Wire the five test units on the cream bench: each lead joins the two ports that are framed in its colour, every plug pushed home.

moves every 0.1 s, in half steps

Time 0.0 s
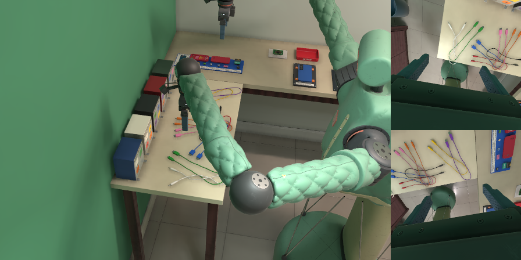C543 R537747681500600500515500599110e649713735 L499760541500600500515500599110e546721425

R503496497500500500460 L503498497
R503510490500500500460 L510498482500500503500
R505534478500502500460 L523498460501500508500
R508560465500502500460 L538496433504500514500
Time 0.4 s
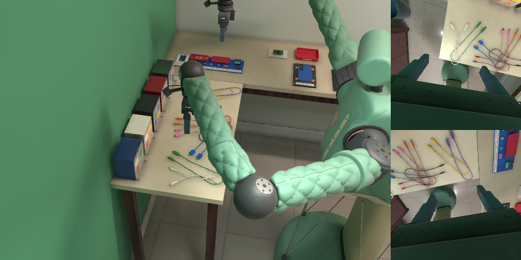C543 R537753678500600500516500599076e649714736 L502760536496600500515501599110e548722421

R510576457500502500460e479514500 L549496413505500519500
R511586452500502500460e477512499 L553496403503500521500
R510590451502502501468e473512498 L554496402502500520500
R509594452500502500500e470512498 L554498404503500518500
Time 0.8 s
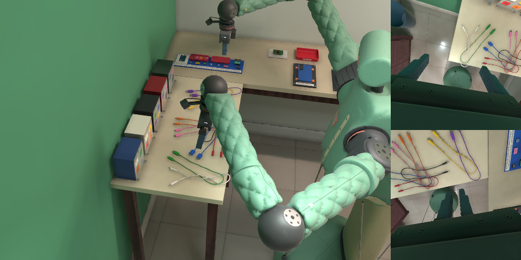C543 R539771669500600500518500598016e647718736 L512759517481598503515500599110e563726401

R509594452500504500500e464512496 L554498404505500519500
R510590454e463512495 L553498406505500519500
R510592454e458514494 L554498402503500521500
R511590452499502502500e454514490 L553498406502500520500
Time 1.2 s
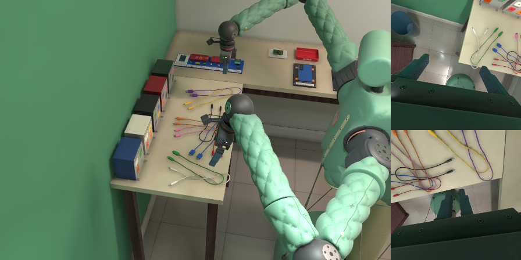C543 R541791659500600500519500598016e641721736 L523760497467594506516500599110e583734381

R510592451499504502500e452510489 L551498412503500518500
R507590454e446512486 L540498427501500514500
R510594454500502500500e440514484 L533498442501500508500
R509592455500502500500e440514484 L519498469500500503500
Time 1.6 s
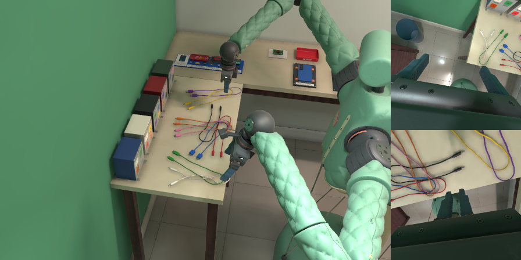C543 R543811649500600501522499598016e632723734 L531760483458591507516500599110e602743369

R509592455500504500500e437518481 L509498489
R509588458e439518480
R511584462e440518478 L502496501
R509570471499502502500e452530486
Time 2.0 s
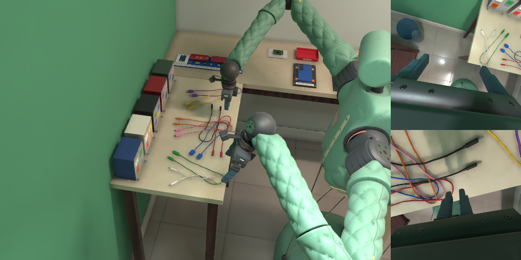C543 R544828641500600501523499597016e620726730 L531760482459591507516500599110e604744368

R505552481e467546496
R505532491e480544502
hold
hold
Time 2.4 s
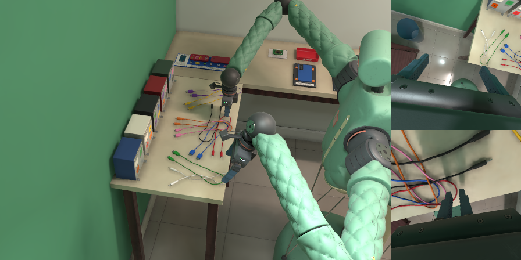C543 R544836638500600500524500597016e617733730 L531760482459591507516500599110e605744368

R502498501
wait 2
L503496503
R503496503 L505494504
hold
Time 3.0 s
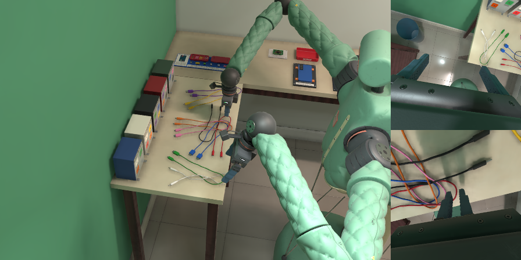C543 R544836638500600500524500597016e617733731 L531759482459591507516500599110e604744368

R503496503
hold
hold
R502500501500508500500e496524505
R502504501500518500500e498540509
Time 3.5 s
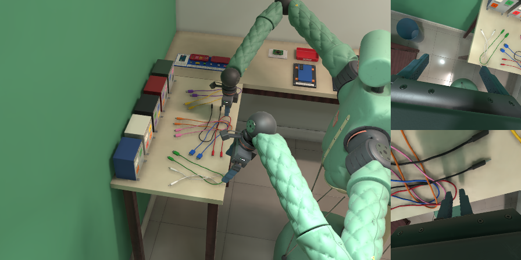C543 R544835639500600500526500597016e617735731 L531759482459591507516500599110e604744368

R502510501498526499500
R502510501500528500500
R502510501500530500500
R503510500500532500500
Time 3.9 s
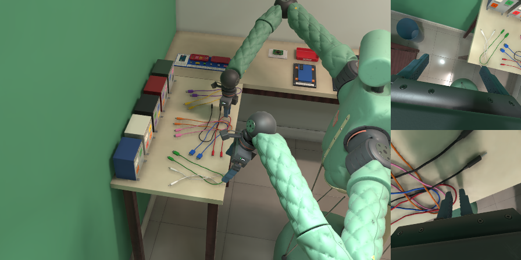C543 R544838639500600500545500590016e617739732 L531759482459591507516500599110e604744368

R502508501500528500500
R502508501499524502500
R502512501499516502500
R503514500500508500500e485502493
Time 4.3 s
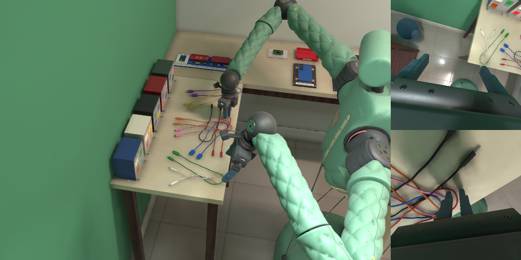C543 R544841639500600500559500580016e617741732 L532759482459591507516500599110e604744368

R503508500
hold
R502500501
R502500501500500500484
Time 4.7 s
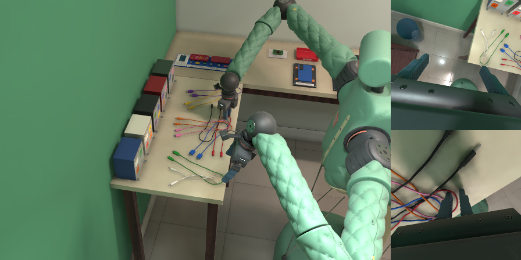C543 R544842639500600500560500580015e616741732 L531759482459591507516500599110e604744368

hold
hold
hold
hold
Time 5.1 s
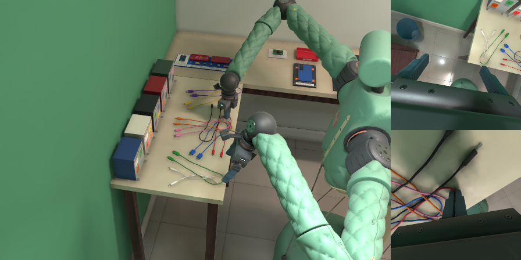C543 R544842639500600500560500580002e616741732 L532759482459591507516500599110e604744368

hold
hold
hold
R501472508
R501442517499500502500
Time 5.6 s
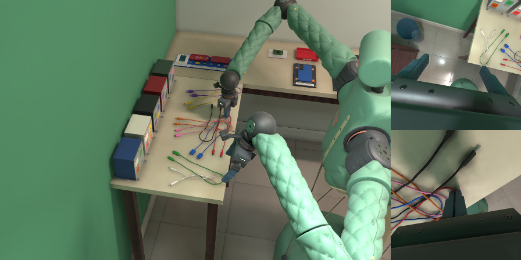C543 R544838640500600500560500580002e617740732 L531759482459591507516500599110e604744368

R501412530e541476513
R502400538e547468513
R500390534
R498390524
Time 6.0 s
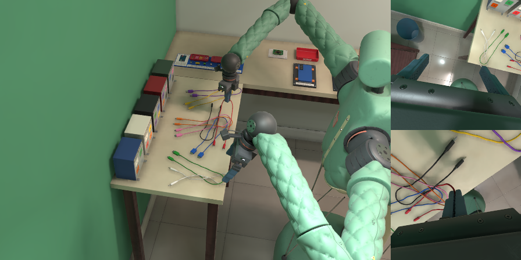C543 R544817646499600499560501580002e628735736 L532759482459591507516500599110e604744368

R494384516e517466499
R495388509e508462494
R496386502e503458490
R496384499
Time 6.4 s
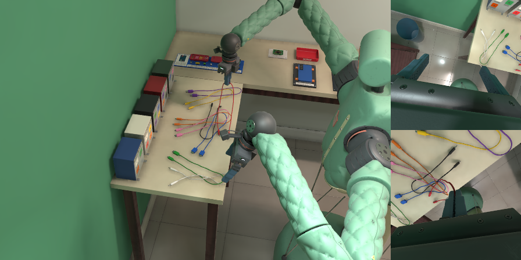C543 R542794648500600499560501580002e633727736 L532759482459591507516500599110e604744368

R496386499
R496384499e496460486
R496388499e494460485
R496390499e494456482
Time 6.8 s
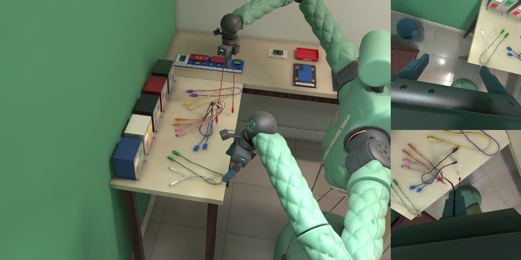C543 R541771647500600499560501580002e634720734 L532759482459591507516500599110e604744368

R497406500
R498426499 L503496500
R500460500
hold
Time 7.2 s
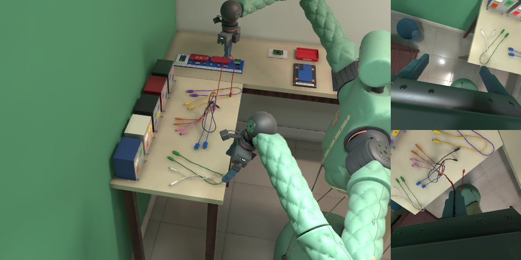C543 R540758647500600499560501580002e634714732 L532759482459591507516500599110e604744368

hold
hold
hold
hold
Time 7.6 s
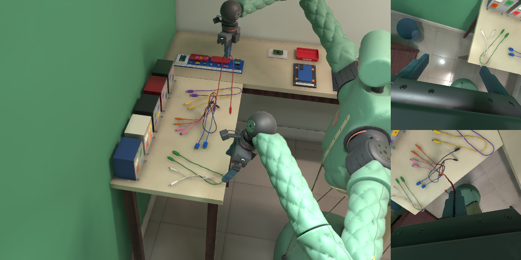C543 R540759647500600499560501580002e634714732 L532759482459591507516500599110e604744368

R504498501
hold
hold
hold
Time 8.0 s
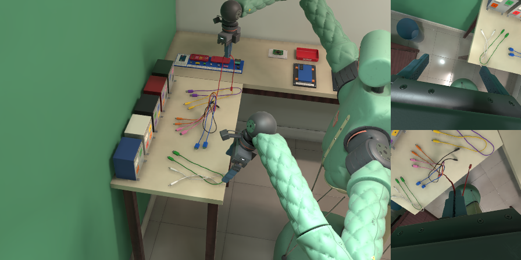C543 R541759647500600499560501580002e634714732 L532759482459591507516500599110e604744368

hold
hold
hold
hold
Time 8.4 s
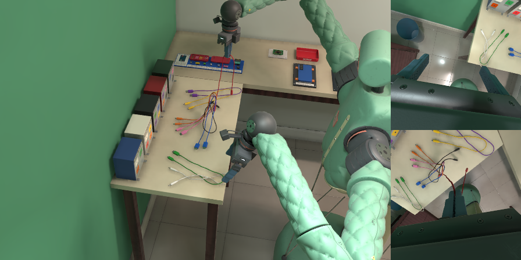C543 R540759647500600499560501580002e634714732 L532759482459591507516500599110e604744368

hold
hold
hold
hold
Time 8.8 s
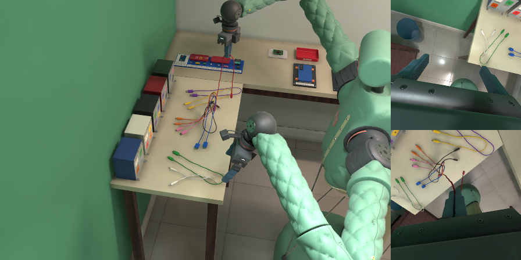C543 R540759647500600499560501580002e634714732 L532759482459591507516500599110e604744368

hold
hold
hold
hold
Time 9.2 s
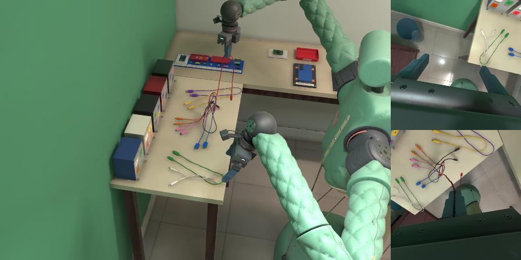C543 R540759647500600499560501580002e634714732 L532759482459591507516500599110e604744368

hold
hold
hold
hold
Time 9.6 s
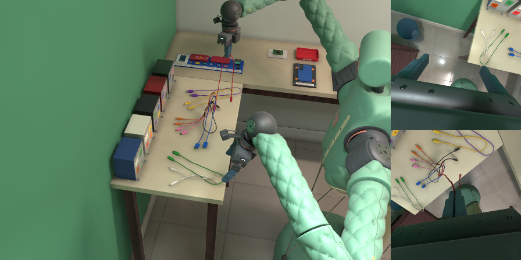C543 R540759647500600499560501580002e634714732 L532759482459591507516500599110e604744368

hold
hold
hold
hold
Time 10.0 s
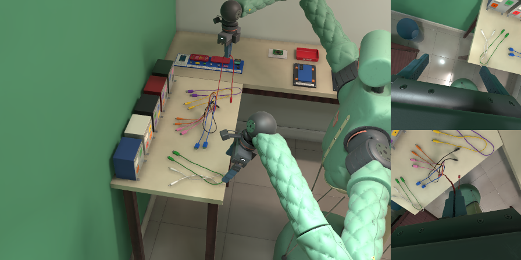C543 R540759647500600499560501580002e634714732 L532759482459591507516500599110e604744368

hold
hold
hold
hold
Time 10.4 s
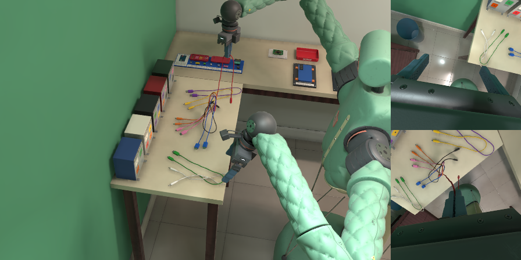C543 R540759647500600499560501580002e634714732 L532759482459591507516500599110e604744368

hold
hold
hold
hold
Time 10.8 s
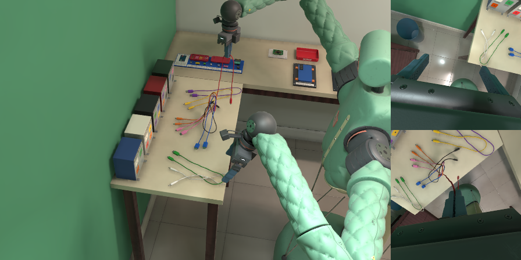C543 R540759647500600499560501580002e634714732 L532759482459591507516500599110e604744368

hold
hold
hold
hold
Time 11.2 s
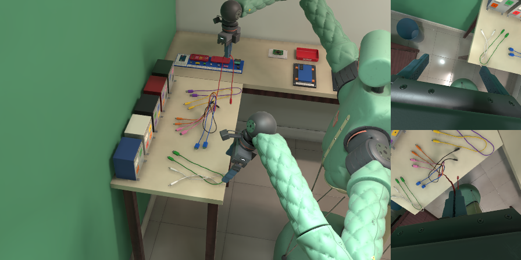C543 R540759647500600499560501580002e634714732 L532759482459591507516500599110e604744368

hold
R506520508501500498500
R511542517
R513558524e510528513
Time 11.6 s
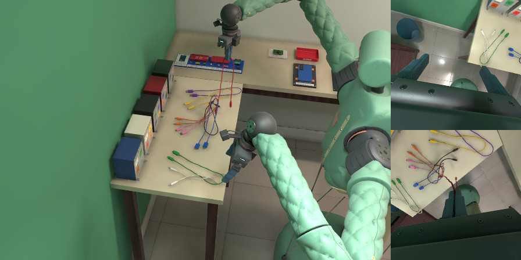C543 R542765649501600500560499580002e635717733 L532759482459591507516500599110e604744368

R515560526e514528514
R515562526e511530515
R516564524e511532515
R516564524
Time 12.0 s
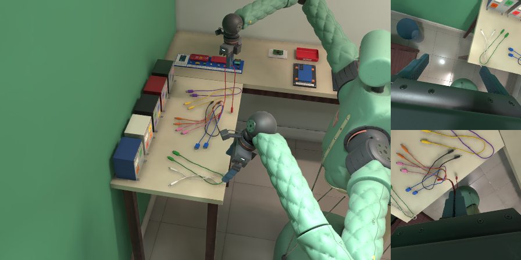C543 R544777654501600500560500580002e639723736 L532759482459591507516500599110e604744368

R515562526
R513552522
R510542516
R507524511
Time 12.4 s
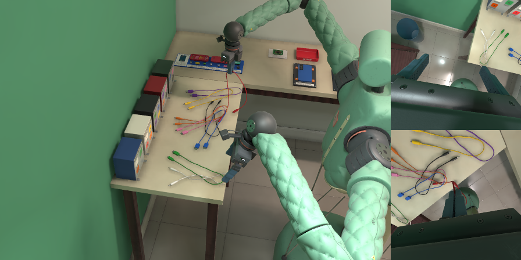C543 R546789659501600500560500580002e643730739 L532759482459591507516500599110e604744368

hold
hold
hold
hold
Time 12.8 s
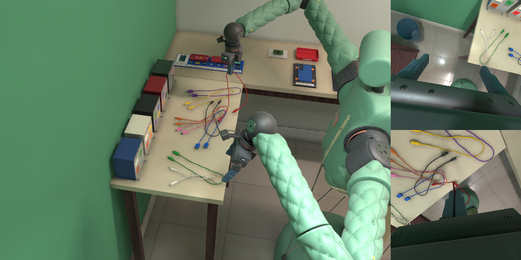C543 R546790659500600500560500580002e643731740 L532759482459591507516500599110e604744368

hold
hold
R501496498
hold
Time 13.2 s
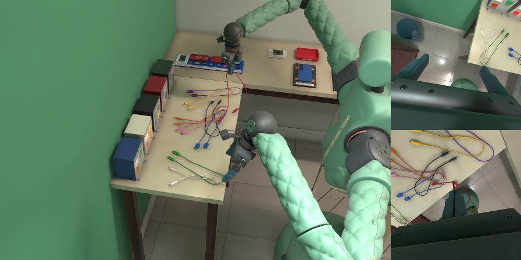C543 R546789659500600500560500580002e643731740 L532759482459591507516500599110e604744368

hold
hold
R502514520
R502532538e514520509
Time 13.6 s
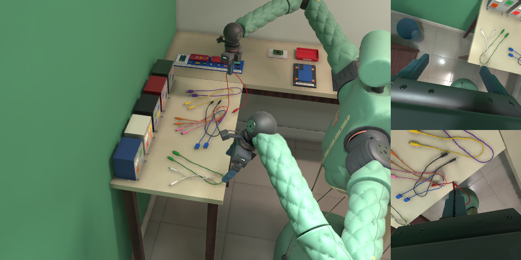C543 R546791660501600500560500580002e644731740 L532759482459591507516500599110e604744368

R502542551e519526511
R502546554e522522511
R500548552
R502548551
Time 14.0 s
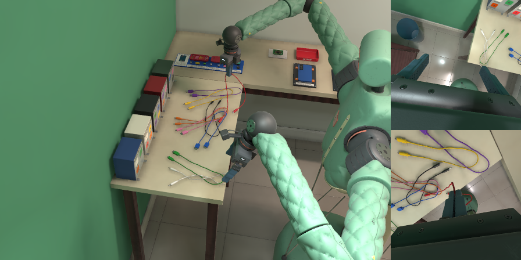C543 R546802672501600500560500580002e650737742 L532759482459591507516500599110e604744368

R501548548
R502550551
R501552548
R503552547
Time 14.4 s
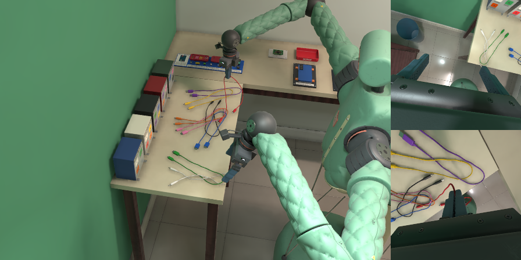C543 R546813682501600500560500580002e655743744 L532759482459591507516500599110e604744368

R503550547
R503546549
R505540556
R508526562
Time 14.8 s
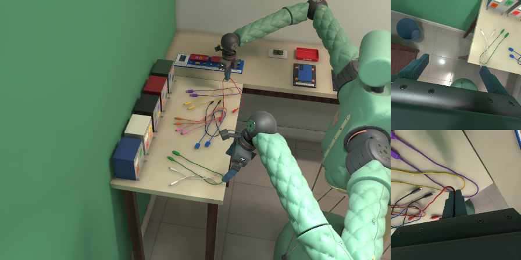C543 R546823693501600500560500580002e659749746 L532759482459591507516500599110e604744368

R512512570
R513498571
R513488568
R513484566
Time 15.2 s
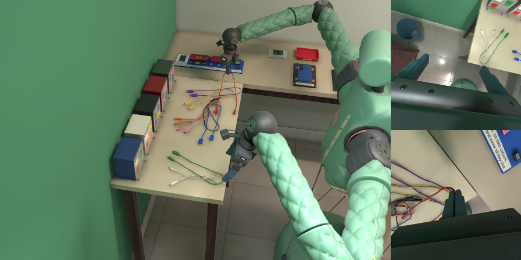C543 R549823708500600500560500580002e667753747 L532759482459591507516500599110e604744368

R512484560
R511486549
R507490526
R504494508
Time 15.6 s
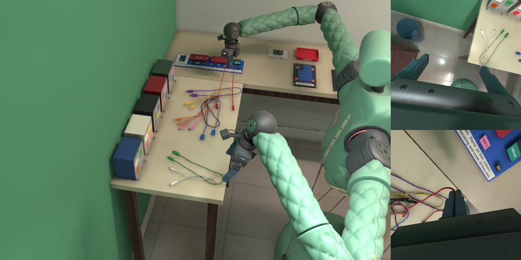C543 R550821717500600500560500580002e673755747 L532759482459591507516500599110e604744368

hold
R501496498
hold
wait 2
R501496496
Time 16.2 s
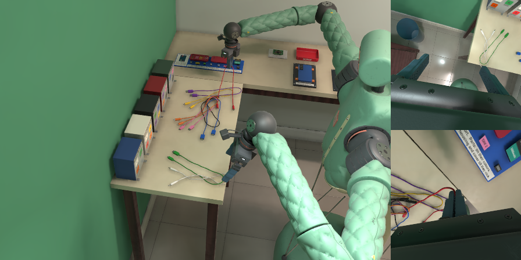C543 R550821717500600500560500580002e673755747 L532759482459591507516500599110e604744368

hold
hold
hold
L501508527500496500460
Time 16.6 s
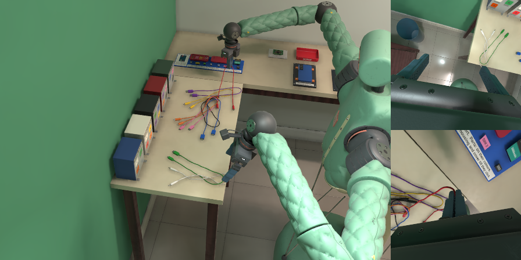C543 R550821716500600500560500580002e672755747 L532759483459591507515500599110e604744368

L501520558500490497460
L499532585500486494460e406458557
L499536598498486493460e394452570
L500538602498486493460e390456578
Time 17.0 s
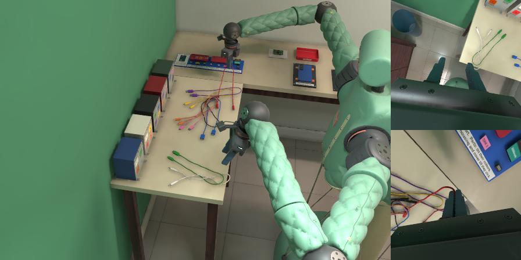C543 R550821717501600500560500580002e672755747 L531766501462592502506501600035e588736378

L502538603501484493471e390464588
L502538603501484493500e392466595
L501538605501484493500e394470602
L499538604501484493500e400478604
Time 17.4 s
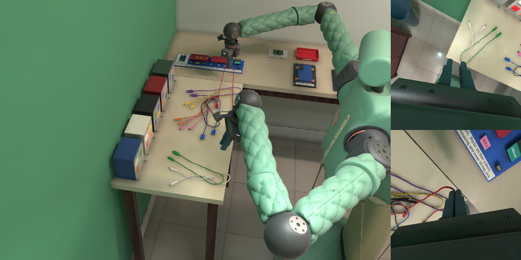C543 R550821717501600500560500580002e673756747 L531775523467594497494501600016e566729397

L499538604504484493500e407486607
L499538601504484493500e416490610
R503494497 L500538599502484494500e420494613
L502538603501484493500e422500618
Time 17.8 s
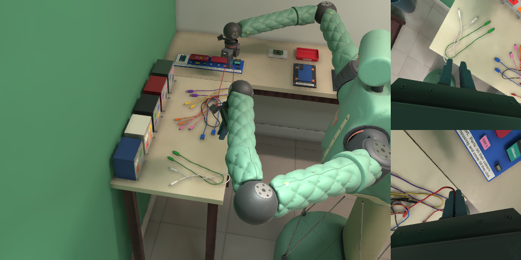C543 R550821717500600500560500580002e673755747 L530784545472596494482501598016e548725419

L500538602502484494500e431506617
L500538602504484493500e438512615
L499538604504484493500e442516619
L499536601504486493500e450520615
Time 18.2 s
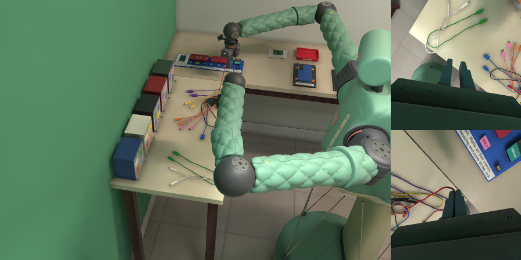C543 R550821717501600500560500580002e673755747 L529791565478597493472501596016e536726443

L499538604504486493500e455522619
L500538602504484495500
L501538605504484495500
L499538604505484494500
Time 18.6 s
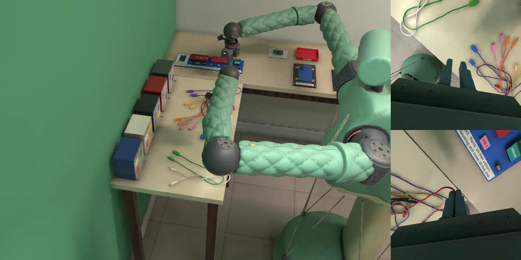C543 R550821717500600500560500580002e673755747 L529801590484598492459501591016e527730466

L498538602505484494500
L499538601505484494500
L500536602505484494500e487534609
L500536602505484494500
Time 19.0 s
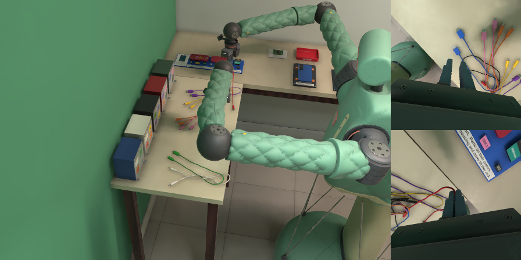C543 R550821717501600500560500580002e673755747 L528808609489599493450501587016e524737488

L499538604505484494500
L499540604505484494500
L498538602507484495500
L499538604507484495500
